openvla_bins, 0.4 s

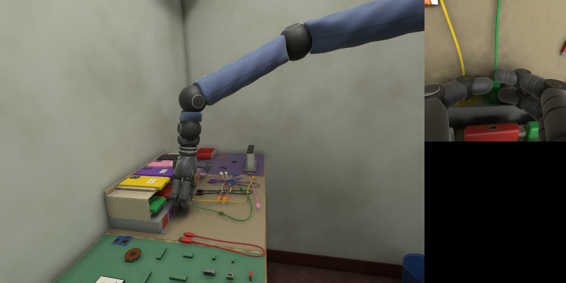R -95 218 719, -8 99 13, -23 11 -97, 5, tips 0 -16 159, 15 9 162, -15 15 161. Base. Camera 1200, -5 -97 -23

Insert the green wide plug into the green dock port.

126 129 128 140 128 126 0 128 128 128 128 128 128 128 128 128 128 128 128
